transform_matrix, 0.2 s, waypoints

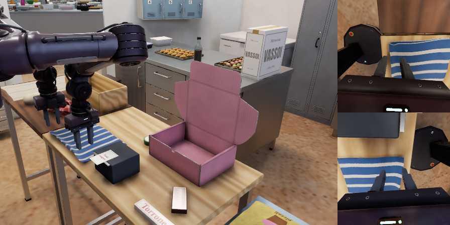R 348 -160 66, 0 0 -100, -99 15 0, 39. L 390 77 65, 0 0 -100, 94 -34 0, 30. Base. Camera -240 -893 603, 77 49 -41, 55 -84 3
right matrix: -0.149 -0.989 0.000 0.348 -0.989 0.149 0.004 -0.160 -0.004 0.001 -1.000 0.066; gripper: 0.039
left matrix: 0.338 0.941 0.002 0.390 0.941 -0.338 -0.002 0.077 -0.001 0.003 -1.000 0.065; gripper: 0.030
base: 0.000 0.000 0.000

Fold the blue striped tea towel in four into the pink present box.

right matrix: 0.088 -0.996 -0.013 0.394 -0.996 -0.088 0.018 -0.157 -0.019 0.011 -1.000 0.085; gripper: 0.043
left matrix: 0.547 0.837 0.015 0.388 0.837 -0.547 0.004 0.063 0.012 0.010 -1.000 0.084; gripper: 0.040
